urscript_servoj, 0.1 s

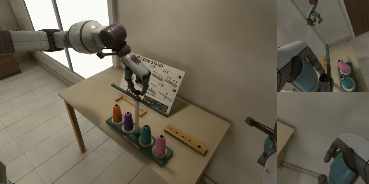R joints 87 68 -79 90 66 -49 28, 776 -497 242, -1 -1 -100, 100 0 -1, 20, tips 24 30 133, 25 87 135, 9 54 93. L joints 80 41 -65 122 68 -70 13, 577 -9 324, 1 0 -100, -48 88 0, 10, tips 21 -38 153, 23 -80 154, 9 -56 79. Torso joints 520. Base. Camera 204 -492 789, 49 62 -61, 79 -61 1
servoj([1.5271, 1.1896, -1.3845, 1.5641, 1.1525, -0.8567, 0.4916]) # right
rq_move(211) # right
set_thumb([0.024, 0.030, 0.133]) # right
set_index([0.025, 0.087, 0.135]) # right
set_middle([0.009, 0.054, 0.093]) # right
servoj([1.4007, 0.7218, -1.1313, 2.1260, 1.1807, -1.2168, 0.2260]) # left
rq_move(234) # left
set_thumb([0.021, -0.038, 0.153]) # left
set_index([0.023, -0.080, 0.154]) # left
set_middle([0.009, -0.056, 0.079]) # left
set_torso([0.520])
set_base([0.000, 0.000, 0.0000])

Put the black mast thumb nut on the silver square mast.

set_thumb([0.024, 0.029, 0.133]) # right
set_middle([0.009, 0.054, 0.092]) # right
servoj([1.3944, 0.7241, -1.1335, 2.1229, 1.1764, -1.2109, 0.2205]) # left
rq_move(255) # left
set_thumb([0.022, -0.047, 0.150]) # left
set_index([0.024, -0.071, 0.152]) # left
set_middle([0.009, -0.055, 0.080]) # left
set_base([0.000, 0.000, 0.0001])
